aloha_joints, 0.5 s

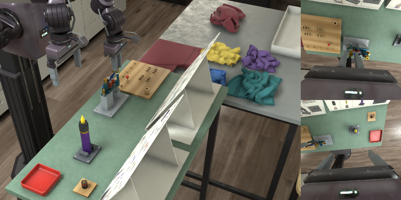R joints 163 36 -145 101 -84 51 129, 441 -290 328, 0 0 -100, 0 -100 0, 110. L joints 147 -3 -138 101 -30 48 -162, 456 -7 186, 0 1 -100, 5 -100 -1, 22. Torso joints 752. Base. Camera 1134 -1083 1047, -34 69 -63, 90 44 0
[2.572, -0.052, -2.409, 1.759, -0.522, 0.841, -2.832, 0.20, 2.852, 0.627, -2.539, 1.757, -1.470, 0.891, 2.245, 1.00, 0.752, 0.000, 0.000, 0.000]

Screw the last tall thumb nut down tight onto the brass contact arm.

[2.523, -0.014, -2.349, 1.747, -0.639, 0.821, -2.506, 0.20, 2.851, 0.626, -2.539, 1.756, -1.470, 0.891, 2.245, 1.00, 0.752, 0.000, 0.000, 0.000]
